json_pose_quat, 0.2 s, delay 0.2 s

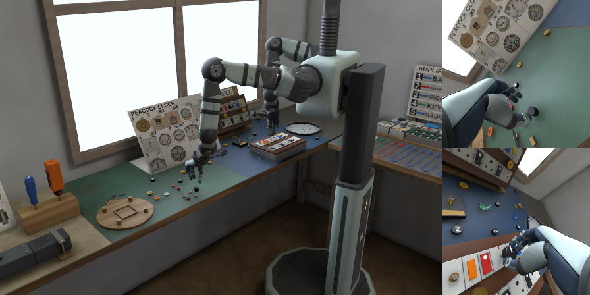R 364 -135 90, 0 0 -100, 33 -94 0, 20, tips 12 23 104, 21 56 105, 4 55 105, -8 36 47. L 412 396 53, 0 0 -100, -98 20 0, 32, tips 13 -17 105, 20 -62 106, 5 -62 105, -8 -34 55. Base. Camera -507 1459 800, 55 -74 -40, -81 -59 -2
{"right": {"position": [0.364, -0.135, 0.090], "rotation": [0.002, -0.986, -0.170, 0.000], "gripper": 0.020, "thumb": [0.012, 0.023, 0.104], "index": [0.021, 0.056, 0.105], "middle": [0.004, 0.055, 0.105], "ring": [-0.008, 0.036, 0.047]}, "left": {"position": [0.412, 0.396, 0.053], "rotation": [0.001, 0.631, -0.776, -0.001], "gripper": 0.032, "thumb": [0.013, -0.017, 0.105], "index": [0.020, -0.062, 0.106], "middle": [0.005, -0.062, 0.105], "ring": [-0.008, -0.034, 0.055]}, "base": [0.000, 0.000, 0.000]}

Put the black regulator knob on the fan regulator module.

{"right": {"position": [0.363, -0.135, 0.077], "rotation": [0.001, -0.987, -0.161, 0.000], "gripper": 0.005, "thumb": [0.014, 0.042, 0.098], "index": [0.019, 0.046, 0.102], "middle": [0.004, 0.046, 0.101]}, "left": {"thumb": [0.012, -0.017, 0.104], "ring": [-0.008, -0.034, 0.056]}}
